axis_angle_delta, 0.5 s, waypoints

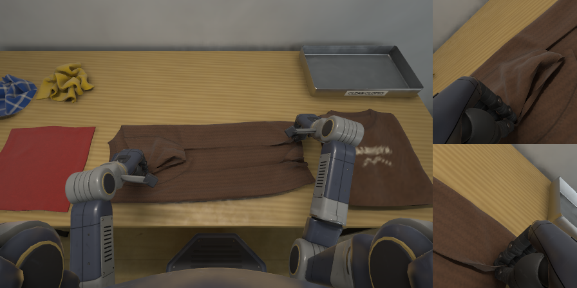R 479 -274 827, 0 0 -100, 100 0 0, 0, tips 15 41 125, 22 52 126, 3 49 125, -13 47 122, -27 49 110. L 346 228 838, 0 0 -100, -100 1 0, 0, tips 15 -45 124, 23 -55 127, 5 -40 122, -12 -47 121, -28 -49 110. Base. Head 0 60. Camera 98 0 1449, 50 0 -87, 0 -100 0

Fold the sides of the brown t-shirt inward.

right position: 0.0 0.0 -0.1; rotation: -0.03 0.91 -0.42 0.1; thumb: 0.6 3.9 -2.2; index: -0.3 -2.5 -1.2; middle: 0.2 -1.1 -0.6; ring: 0.0 0.1 0.0; little: 0.0 0.0 0.0
left position: -0.2 0.0 -0.2; rotation: 0.22 0.93 0.28 0.1; thumb: 0.6 -3.7 -2.3; index: -0.5 2.8 -1.3; middle: 0.0 0.5 -0.3; little: 0.0 -0.1 0.0
base: 0.0 0.0 0.0
head: -0.1 0.0
